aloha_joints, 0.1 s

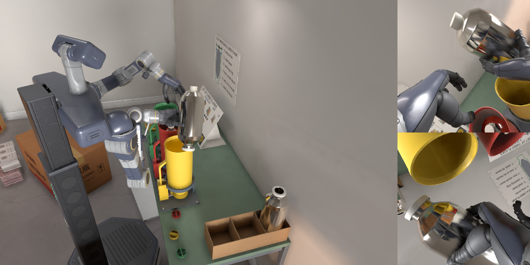R joints -39 21 -7 136 108 97 88, 394 -224 1112, 44 -89 10, 82 36 -44, 96, tips 16 -12 123, 21 100 126, 4 100 125, -12 100 122, -28 98 106. L joints 18 93 -55 98 76 -84 28, 449 -52 1137, 7 -12 -99, -64 75 -14, 55, tips 15 -12 124, 24 -82 125, 6 -82 125, -10 -41 66, -21 -39 60. Torso joints 539. Base. Camera -240 -1033 1779, 54 62 -57, 76 -64 2
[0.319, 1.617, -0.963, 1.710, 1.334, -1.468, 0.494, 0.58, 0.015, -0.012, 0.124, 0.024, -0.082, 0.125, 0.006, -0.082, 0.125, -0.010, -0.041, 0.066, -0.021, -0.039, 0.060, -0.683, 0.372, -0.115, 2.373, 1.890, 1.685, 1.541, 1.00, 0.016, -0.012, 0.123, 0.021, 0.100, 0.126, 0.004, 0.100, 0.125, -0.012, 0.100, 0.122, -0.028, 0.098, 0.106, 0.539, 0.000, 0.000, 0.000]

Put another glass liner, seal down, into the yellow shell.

[0.319, 1.616, -0.963, 1.711, 1.334, -1.468, 0.494, 0.58, 0.015, -0.012, 0.124, 0.024, -0.082, 0.125, 0.006, -0.082, 0.125, -0.010, -0.041, 0.066, -0.021, -0.039, 0.060, -0.780, 0.356, -0.204, 2.322, 1.727, 1.647, 1.858, 0.86, 0.014, 0.041, 0.124, 0.020, 0.078, 0.129, 0.004, 0.083, 0.125, -0.012, 0.091, 0.123, -0.028, 0.096, 0.107, 0.539, 0.000, 0.000, 0.000]
